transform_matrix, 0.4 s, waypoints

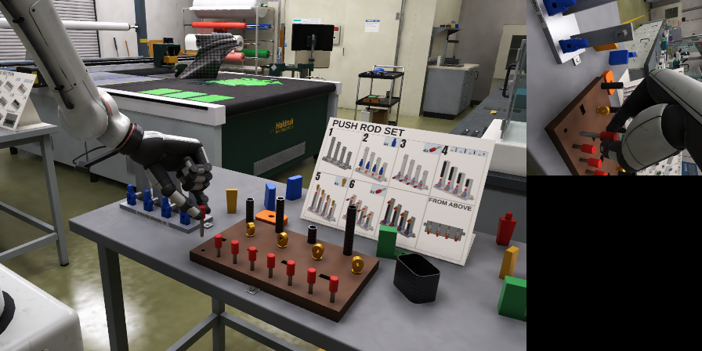R 543 10 102, 11 -63 -77, 98 17 -1, 2, tips 21 49 176, 23 81 178, 9 65 89, -14 60 80, -31 59 73. Base. Camera -53 -539 462, 79 51 -33, 55 -83 2
matrix: -0.136 0.985 0.107 0.543 0.753 0.172 -0.635 0.010 -0.643 -0.006 -0.765 0.102; gripper: 0.002; thumb: 0.021 0.049 0.176; index: 0.023 0.081 0.178; middle: 0.009 0.065 0.089; ring: -0.014 0.060 0.080; little: -0.031 0.059 0.073
base: 0.000 0.000 0.000

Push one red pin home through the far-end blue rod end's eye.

matrix: 0.184 0.975 0.123 0.541 0.920 -0.127 -0.372 0.054 -0.347 0.182 -0.920 0.123; gripper: 0.000; thumb: 0.022 0.063 0.172; index: 0.025 0.067 0.173; middle: 0.009 0.064 0.089; little: -0.030 0.059 0.073
